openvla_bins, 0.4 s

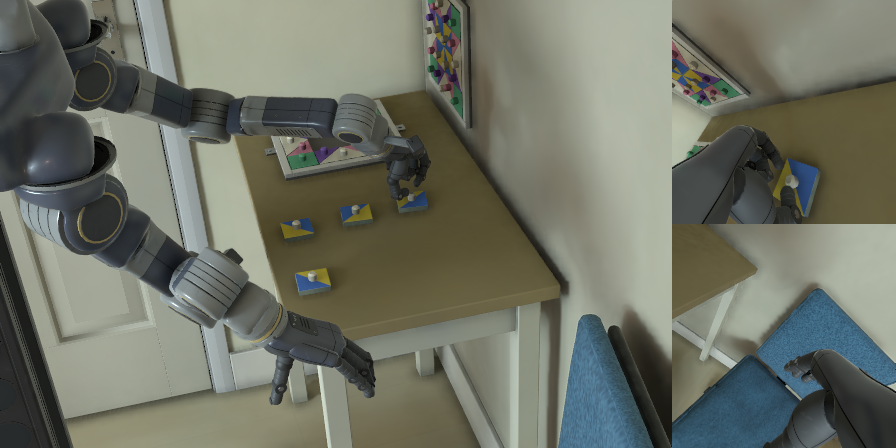R -21 215 1359, 9 84 54, 97 -19 13, 96, tips 15 -12 123, 21 106 124, 4 106 125, -13 107 122, -28 104 102. L 136 -59 1886, 11 82 57, -61 51 -61, 12, tips 18 -28 106, 18 -66 108, 6 -44 74, -10 -40 66, -21 -39 59. Base. Camera 1001, -9 -84 -54

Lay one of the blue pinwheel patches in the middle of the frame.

128 128 128 128 128 128 255 128 128 128 128 128 128 128 128 128 128 128 128 128 128 128 129 138 135 128 128 128 13 127 125 129 128 132 128 128 128 128 128 128 128 128 128 128 128 128 128
